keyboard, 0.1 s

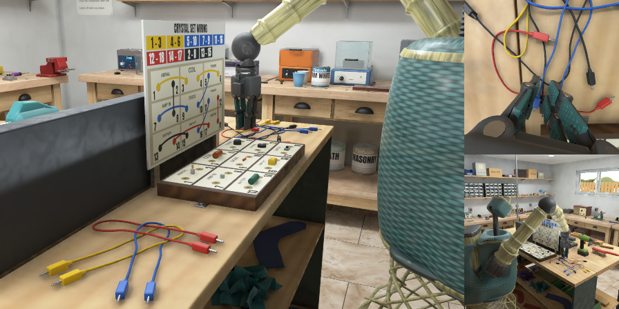R 48 288 1374, 2 100 3, 79 0 -62, 18. Base. Camera 1219, 0 27 96, 100 -2 0

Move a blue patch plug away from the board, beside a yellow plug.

> a1 f6 s2
